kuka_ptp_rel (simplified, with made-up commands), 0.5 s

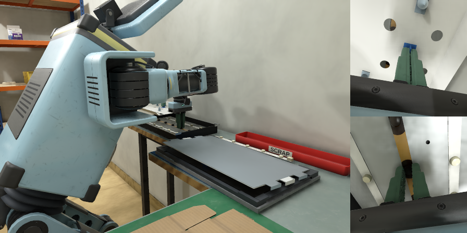R joints 121 -6 -97 66 -88 84 -14, 524 92 27, 0 -1 -100, -100 7 0, 13. L joints 127 48 -92 88 94 -92 -54, 574 302 103, 0 0 -100, 100 -7 0, 0. Torso joints 343. Base. Camera -221 -806 332, 61 77 -22, 78 -62 -2

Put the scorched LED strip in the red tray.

R: PTP_REL {A1 1.04, A2 0.07, A3 0.75, A4 0.17, A5 0.65, A6 1.01, A7 0.08}
R: GRIP(8.2)
L: PTP_REL {A1 -0.09, A2 0.04, A3 -0.01, A4 0.04, A5 -0.04, A6 0.07, A7 0.00}
L: GRIP(0.0)
